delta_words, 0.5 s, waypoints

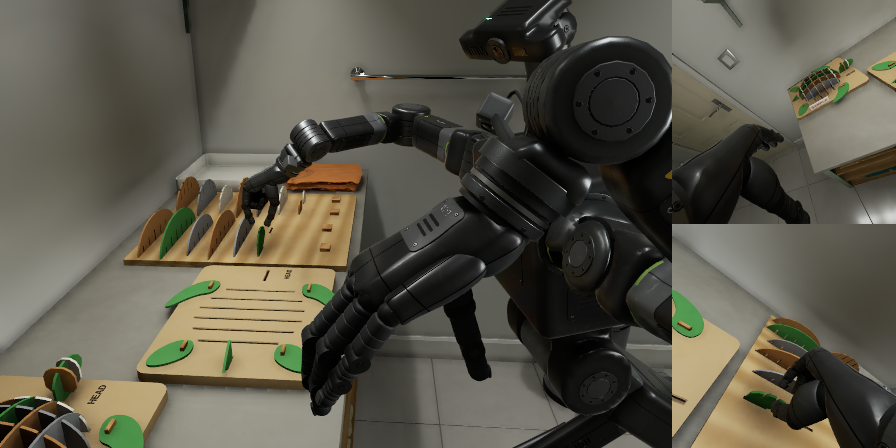R -180 469 1180, -9 100 1, -98 -9 17, 10, tips 15 29 125, 15 65 126, 7 43 74, -10 40 66, -22 39 60. L 45 253 334, 0 100 0, 100 0 10, 96, tips 15 12 123, 21 -106 124, 4 -106 125, -13 -107 122, -28 -104 102. Base. Camera 1362, 0 38 93, 100 1 0

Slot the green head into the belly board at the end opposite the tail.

R down 21 tipaway 0 close 10t500508500i501490500m500500500l500500500 L right 0 B500500500
